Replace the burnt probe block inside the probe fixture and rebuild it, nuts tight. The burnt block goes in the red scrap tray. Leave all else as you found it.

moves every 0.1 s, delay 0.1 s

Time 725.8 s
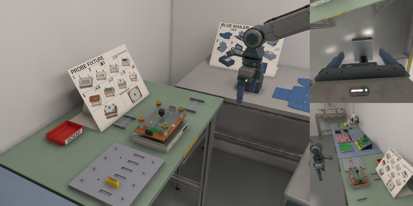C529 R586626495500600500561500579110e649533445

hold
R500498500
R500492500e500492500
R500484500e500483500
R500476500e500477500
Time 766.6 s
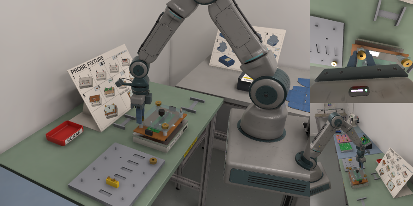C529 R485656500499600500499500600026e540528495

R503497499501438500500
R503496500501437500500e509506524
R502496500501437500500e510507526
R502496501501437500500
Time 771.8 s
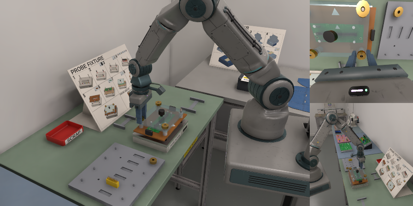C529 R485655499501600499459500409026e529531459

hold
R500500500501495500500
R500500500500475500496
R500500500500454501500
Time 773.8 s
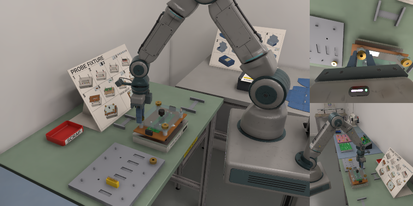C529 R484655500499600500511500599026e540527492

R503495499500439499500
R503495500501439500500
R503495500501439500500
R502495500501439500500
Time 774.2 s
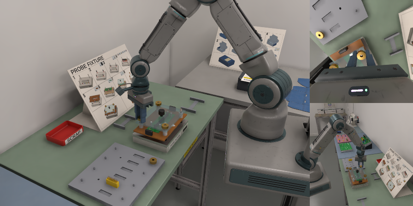C529 R485655499500600500431500572026e542529500

R502495501500440500500
R502494502500440501500
R501494502501439501500
R500494502501439501500
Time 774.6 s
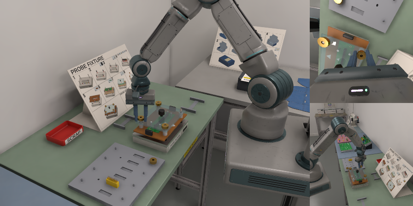C529 R485655499501600499400500494026e545533510

R500494502501439501500
R499494502501439501500e510513524
R499494502501440501500
R499494502500440502500
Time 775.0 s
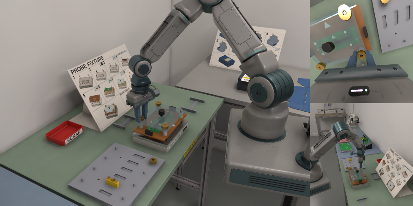C529 R486655499502600500449501414026e548540521

R498494501500439502500
R498494501500443501500
R498494501500463501500
hold
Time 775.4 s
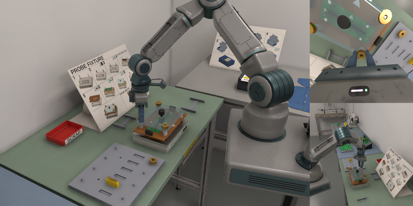C529 R485654499501600500518500402026e550544527

hold
hold
R499494501
R499488500500503500500
R499483499500515500500
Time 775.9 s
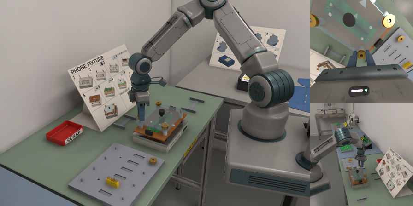C529 R485652500501600500523500403026e552544528

R501484496500530500500
R502488487500546499500
R502494477499556499500e492479472
R502499467500561499500e487480466
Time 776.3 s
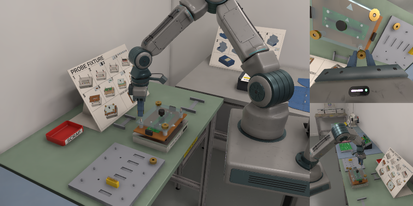C529 R485647497501600500485500401026e553538522

R503503460500562499500
R504507456500562499500
R504510454499562499500
R504513455499562499500
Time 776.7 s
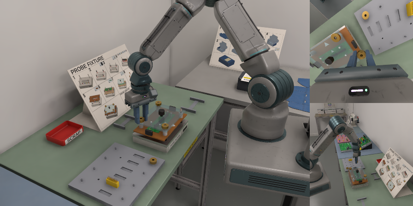C529 R486648482501600500414501449026e546530507

R504515455500562499500
R504516455500563499500
R504517455500563499500
R504517457500562499500
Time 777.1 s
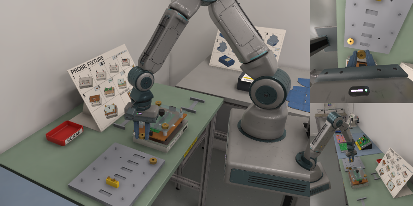C529 R488655461501600500411501545026e536527482

R504517459500562499500
R503519467500562499500
R502522476500561500500
R501521488500553500500
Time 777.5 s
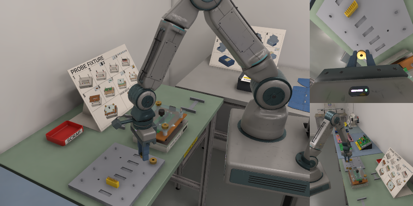C529 R489662446501600500478500598026e530530464

R501518495500541500500
R501512499500523500500
R501508500
R500503500500501500500
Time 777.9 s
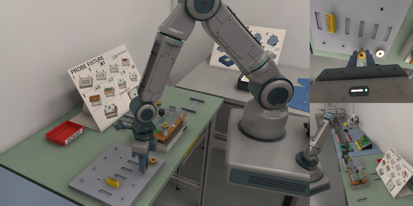C529 R489669444500600500526500597026e528532457

hold
hold
hold
R500505501
R499510501501500500500
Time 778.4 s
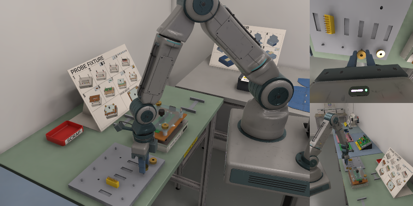C529 R489670444500600500527500596026e527533457

R499513501
R499511500
R500506500
hold
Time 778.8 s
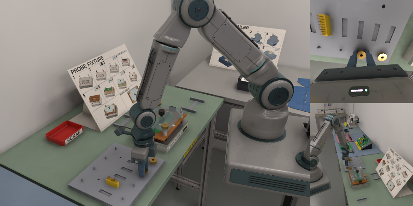C529 R489674444500600501527499596026e524536456

hold
R501500500500500500517
hold
hold
hold
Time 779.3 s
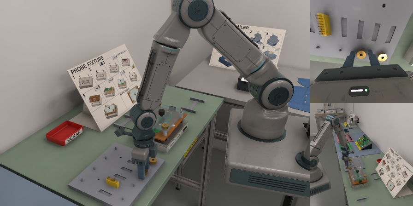C529 R489675444500600501527499596043e524536455

R499498500499503500500
R499488500500515500500
R500477502500530500500e516484499
R503469512500545500500
